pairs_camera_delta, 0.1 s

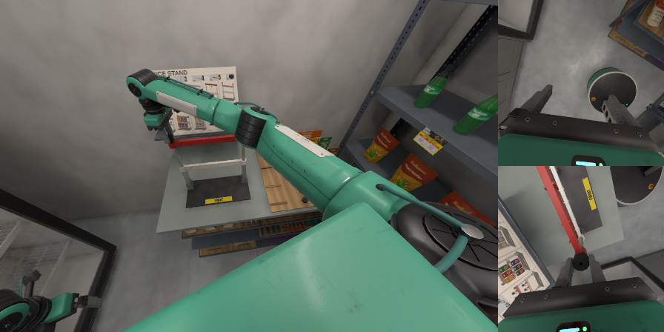R -323 -115 669, -1 66 75, -4 75 -66, 30. L -519 442 495, 0 66 75, 90 -32 29, 110. Base. Head -26 49. Camera 1653, 0 -66 -75

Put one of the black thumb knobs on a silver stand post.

R: position x=+0 y=-1 z=+1 grip=+15 | L: position x=+0 y=+0 z=+0 | head pan=+0.1 tilt=+0.1
